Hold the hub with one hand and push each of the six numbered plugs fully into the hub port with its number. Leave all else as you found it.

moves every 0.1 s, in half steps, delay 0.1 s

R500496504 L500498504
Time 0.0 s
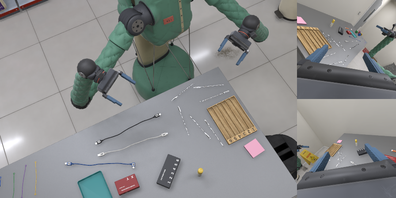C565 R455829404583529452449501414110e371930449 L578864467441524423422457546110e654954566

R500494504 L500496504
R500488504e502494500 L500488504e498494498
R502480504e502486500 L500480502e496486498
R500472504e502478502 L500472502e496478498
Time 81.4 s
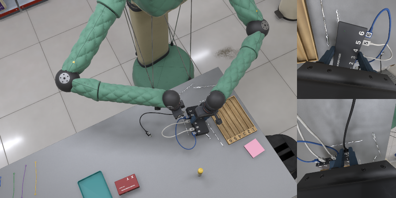C565 R513902408520598507470500595015e380835433 L538908399467594489410465472069e622864513

hold
hold
hold
hold
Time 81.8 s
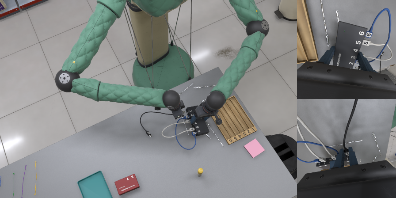C565 R513902408520598507470500596015e380836433 L538908399467594489410465472069e622864513

R502498504
hold
hold
hold
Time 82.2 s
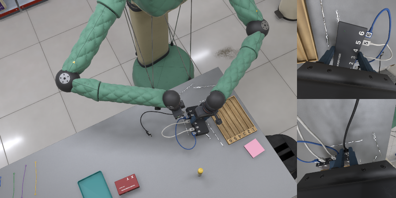C565 R513903408520598506470500596015e380836433 L538908399467594489410465473069e622864513

hold
hold
hold
hold
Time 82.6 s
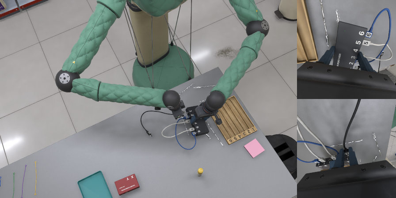C565 R513903408520598506470500596015e380836433 L538908399467594489410465473069e622864513

hold
hold
hold
hold
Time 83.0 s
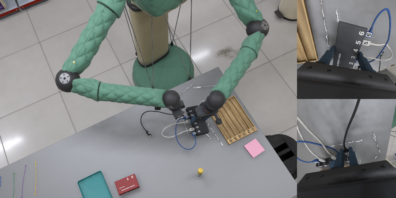C565 R513903408520598507470500596015e380836433 L538908399467594489410465473069e622864513

hold
hold
hold
hold
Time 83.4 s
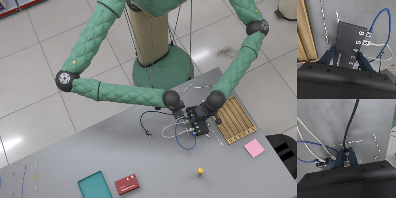C565 R513903408520598506470500596015e380836433 L538908399467594489410465473069e622864513

hold
hold
hold
hold
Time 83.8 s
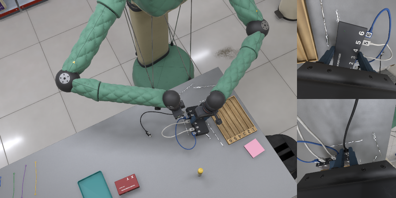C565 R513903408520598506470500596015e380836433 L538908399467594489410465473069e622864513

hold
hold
hold
hold
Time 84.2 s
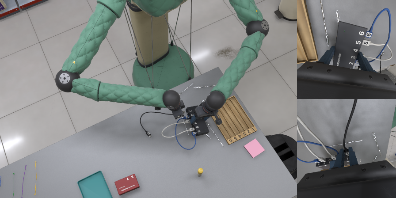C565 R513903408520598506470500596015e380836433 L538908399467594489410465473069e622864513

hold
hold
hold
hold
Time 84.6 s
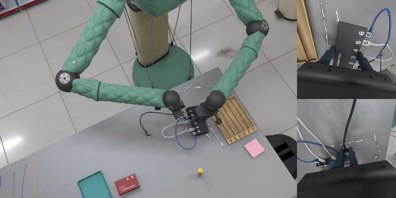C565 R513903408520598506470500596015e380836433 L538908399467594489410465473069e622864513

hold
hold
hold
hold
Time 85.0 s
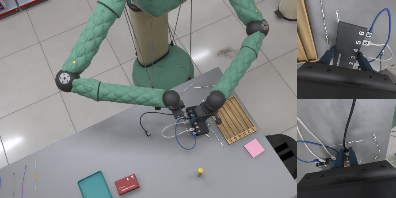C565 R513903408520598507470500596015e380836433 L538908399467594489410465473069e622864513

hold
hold
hold
hold
hold
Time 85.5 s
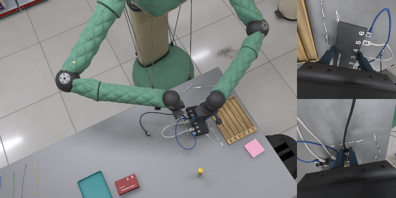C565 R513903408520598506470500596015e380836433 L538908399467594489410465473069e622864513

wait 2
R506498504498506500500
R512498504496514500500
R514498504494518500500
R512500504494516498500
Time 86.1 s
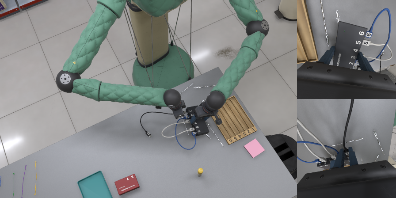C565 R515903408520598503477501597015e381836433 L538908399467594489410465473069e622864513

R510502506498510498500
R508502506500504500500
R508502504
R508502504
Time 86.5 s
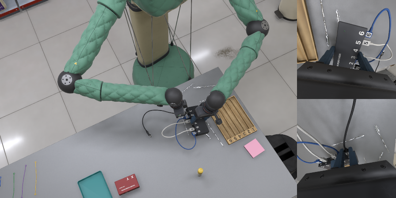C565 R517904408521598501483503599015e382838432 L538908399467594489410465473069e622864513

R508502506
R510502508500500498500
hold
R506500506 L496492502500498502500
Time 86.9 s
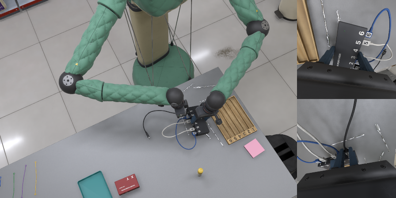C565 R518905409521598501483503599015e383839432 L538909399468594489410466474069e622864513

hold
hold
hold
hold
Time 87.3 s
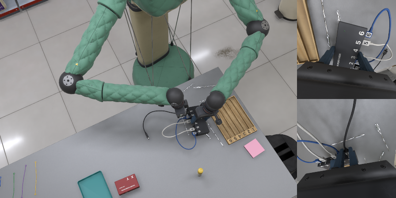C565 R518905409521598501483503599015e383839432 L538909399469594489409467474069e622864513

hold
hold
hold
hold
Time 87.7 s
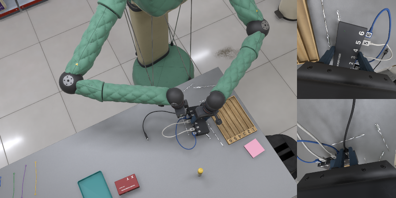C565 R518905409521598501483503599015e383839432 L538909399469594489409467474069e622864513

hold
hold
hold
hold
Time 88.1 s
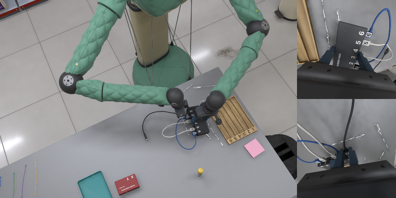C565 R518905409521598501483503599015e383839432 L538909399469594489409467474069e622864513

hold
hold
hold
hold
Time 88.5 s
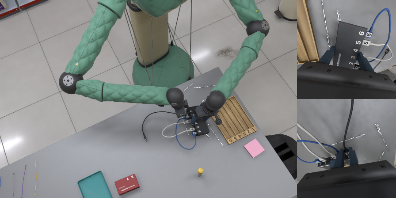C565 R518905409521598501483503599015e383839432 L538909399469594489409467474069e622864513

hold
hold
hold
hold
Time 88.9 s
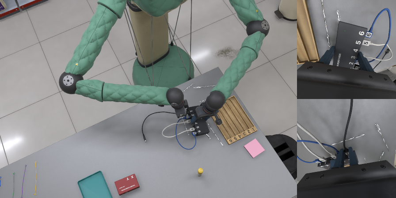C565 R518905409521598501483503599015e383839432 L538909399469594489409467474069e622864513

hold
hold
hold
hold
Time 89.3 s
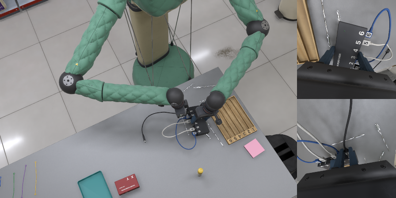C565 R518905409521598501483503599015e383839432 L538909399469594489409467474069e622864513

hold
hold
hold
hold
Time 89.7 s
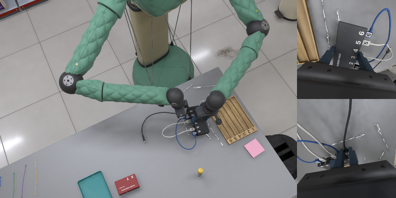C565 R518905409521598501483503599015e383839432 L538909399469594489409467474069e622864513

hold
hold
hold
hold
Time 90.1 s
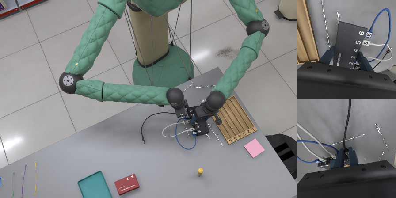C565 R518905409521598501483503599015e383839432 L538909399469594489409467474069e622864513

hold
R508502506502496494500
R514504508504494490500
R520508510504496488500
R524508511504498488500
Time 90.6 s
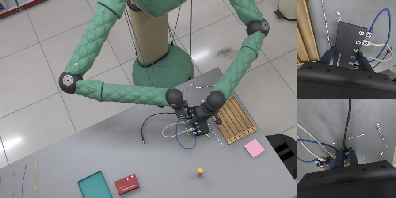C565 R519905409524597502481502598015e383839432 L539909399469595490409467474069e622864513

R524508513502498490500
R520508512502500490500
hold
R510502508
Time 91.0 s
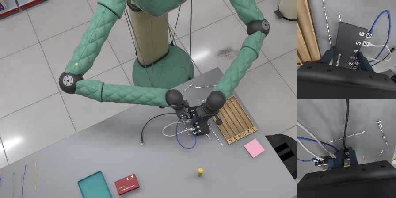C565 R521907410529596504481502598015e383841433 L540909399470595490408469475070e622863513

R496492500500494502500
R482484492500490510500
R484486494500494508500
R494492498500498504500
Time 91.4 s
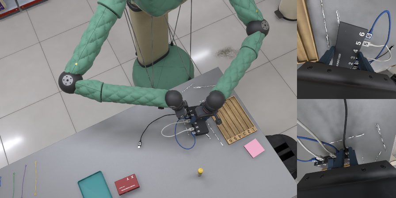C565 R519905409525597506477500597015e383839433 L537908398468594489410466472070e622864513

R498494500
hold
hold
hold
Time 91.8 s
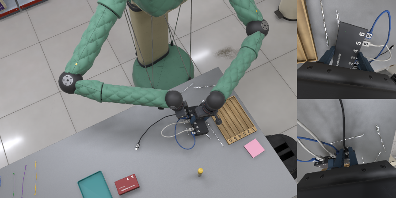C565 R519905409524597506476500597015e383839433 L537908398467594489411465472070e622864513

hold
hold
hold
hold
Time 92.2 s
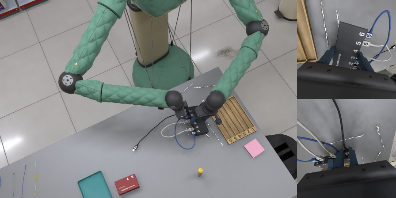C565 R519905409524597506476500597015e383839433 L537908398467594489411465472070e622864513

hold
hold
hold
hold
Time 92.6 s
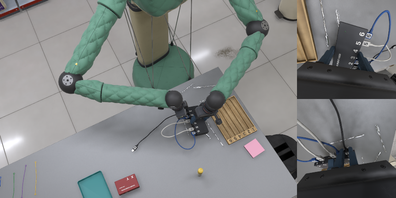C565 R519905409524597506476500597015e383839433 L537908398467594489411465472070e622864513

hold
R498496502498500500510
R498496502498500500504
R496488502
R496478500
R492466498
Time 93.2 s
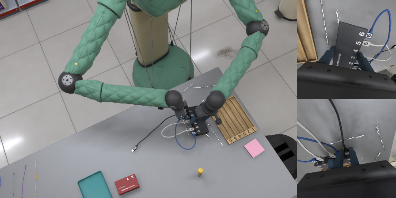C565 R518904409524597506476500597019e382839433 L538908398467594489410466472070e622864513

R488460492498500502500
R486466482498496504500
R487482470498494506500
R491498470498494504500
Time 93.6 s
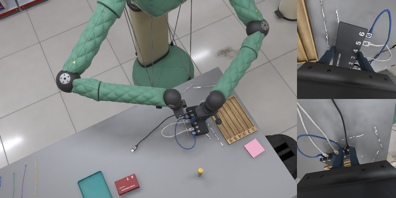C565 R516898406523597505475501597019e381836433 L538908399468594489410466473070e622864513

R498508484498498502500
R500510496
R502504502e512504494
hold
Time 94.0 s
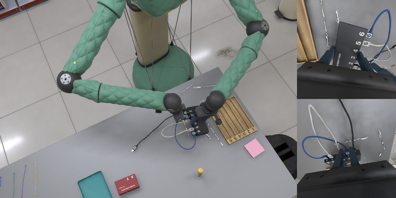C565 R515899401520598505473501596019e382836432 L538908399468594489410466473070e622864513

hold
hold
hold
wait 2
R500498504
